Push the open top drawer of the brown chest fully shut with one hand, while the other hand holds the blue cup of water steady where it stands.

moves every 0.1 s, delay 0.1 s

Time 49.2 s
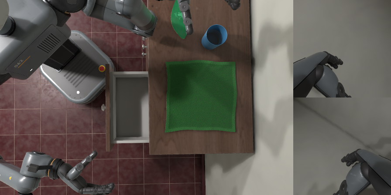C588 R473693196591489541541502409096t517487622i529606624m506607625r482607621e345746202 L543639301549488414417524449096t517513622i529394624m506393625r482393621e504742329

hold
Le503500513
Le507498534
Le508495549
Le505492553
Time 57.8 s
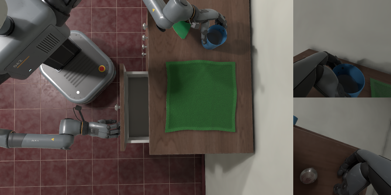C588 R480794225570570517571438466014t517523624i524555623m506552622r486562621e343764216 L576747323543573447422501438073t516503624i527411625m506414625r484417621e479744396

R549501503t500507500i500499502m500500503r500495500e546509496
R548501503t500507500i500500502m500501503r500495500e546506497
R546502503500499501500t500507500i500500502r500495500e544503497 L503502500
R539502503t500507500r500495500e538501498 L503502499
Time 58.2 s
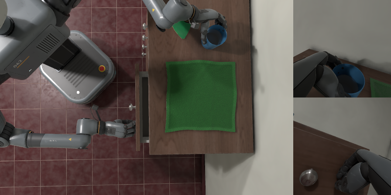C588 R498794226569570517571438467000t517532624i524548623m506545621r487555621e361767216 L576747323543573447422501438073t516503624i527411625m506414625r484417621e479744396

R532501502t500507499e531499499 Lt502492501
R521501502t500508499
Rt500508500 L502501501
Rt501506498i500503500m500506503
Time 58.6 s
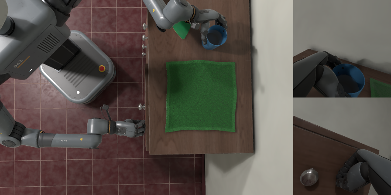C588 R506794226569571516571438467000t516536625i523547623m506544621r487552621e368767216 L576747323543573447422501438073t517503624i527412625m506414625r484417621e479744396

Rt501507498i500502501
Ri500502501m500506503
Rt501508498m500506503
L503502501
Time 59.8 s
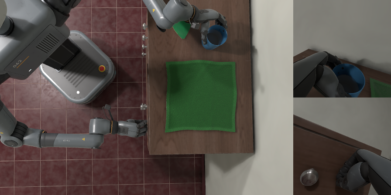C588 R510794227569571516571438467000t516536624i523547623m506544621r487552621e373766216 L576747323543573447422501438073t517503624i527412625m506414625r484417621e479744396

R515501502t500506498
R513501502
R510501502
hold
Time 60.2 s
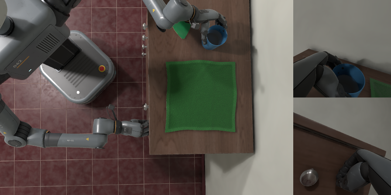C588 R512794227569571516571438467000t516535624i523546623m506543620r487552621e375766217 L576747323543573447422501438073t517503624i527412625m506414625r484417621e479744396

hold
R500501502t500506498i500506502m500508504 L503502501t500494501i500504500m500502500
R490499502t500493501i502519505m500521507r499513504 L502501501t500498500i500501500m500501500
R477496501t500471502i503536505m500540507r497534505 Lt500501500i500499500m500499500r500499500
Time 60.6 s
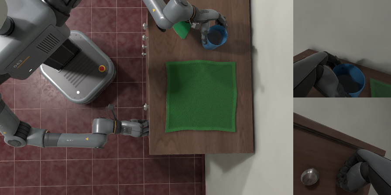C588 R511794227569571517572438467000t516537624i524552625m506549623r487554622e373766216 L577747323543573447422501438074t517503624i527411625m506414625r484417621e479744396

R464493498t500452499i504545502m500556502r496544501 Lt500501500i500499500m500498500r500498500
R457493497t501460497i504543496r497535498 Lt500501500i500498500m500497500r500497500
R456494497t501475496i503528494r498519497 L499499499500500500500t500502500i500497500m500497500r500497500
R458494498i501513496m500509498r499513497 L500500499t500505499i501492500m500493500r499493500
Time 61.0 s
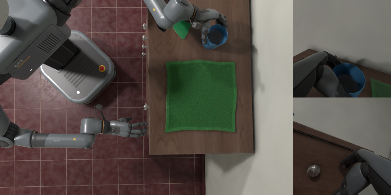C588 R494792227569571517572438467096t517490623i529601625m506604626r483599623e357766215 L577747323543573447422500438079t517506624i528409625m506411625r484414621e479744396

R460494498t500496499 Lt500507499i501486499m500483500r498483500
R467495499t500499500i500501500m500502499 Li501488499m500484500r498481500
R477496500 L499498502i501493499m500489500
R489498501 L496492506e497496505
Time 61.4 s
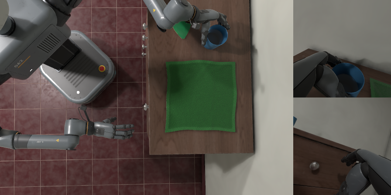C588 R480789226569571517571438467096t517486622i529606624m506607625r482607621e342762215 L576747323543573447422500438096t517512622i529395624m506394625r482395621e479744396

L491484513t500501500e493495509
L485475521e489496511
R500500500 L481468525e487498512
L479464527e487498511
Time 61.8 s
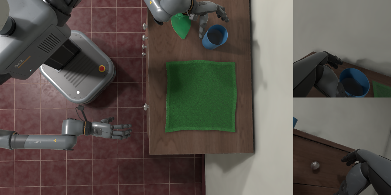C588 R480789226569571517572438467096t517487622i529606623m506607624r482607621e342762215 L571737330543573447422500438096t517513622i529394623m506393625r482393621e475743400

L480464526
L484471522
L489480515
L494490508
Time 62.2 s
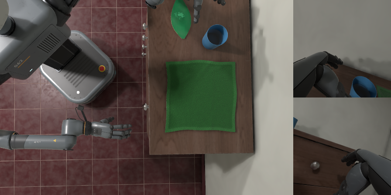C588 R479789226569571517572438467096t517487622i529606623m506607624r482607621e342762215 L563724340543573447422500438096t517513622i529394623m506393625r482393621e471743403

hold
L500500500
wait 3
L499499500
L498498500
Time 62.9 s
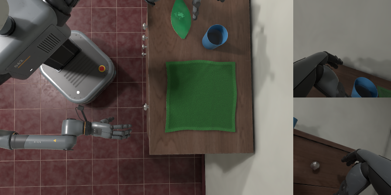C588 R479789226569571517572438467096t517487622i529606623m506607624r482607621e342762215 L563723340543573447422500438096t517513622i529394623m506393625r482393621e471743403

hold
hold
hold
hold
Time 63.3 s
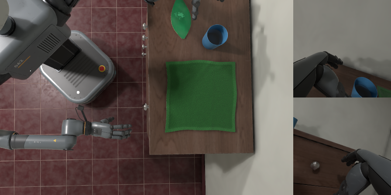C588 R479789226569571517572438467096t517487622i529606623m506607624r482607621e342762215 L562723340543573447422500438096t517513622i529394623m506393625r482393621e471743403

hold
hold
hold
hold
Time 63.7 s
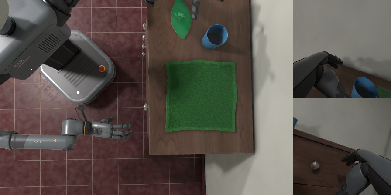C588 R479789226569571517572438467096t517487622i529606623m506607624r482607621e342762215 L562723340543573447422500438096t517513622i529394623m506393625r482393621e471743403

hold
hold
hold
hold
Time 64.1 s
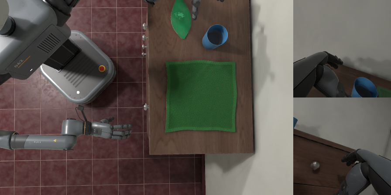C588 R480789226569571517572438467096t517487622i529606623m506607624r482607621e342762215 L562723340543573447422500438096t517513622i529394623m506393625r482393621e471743403

done
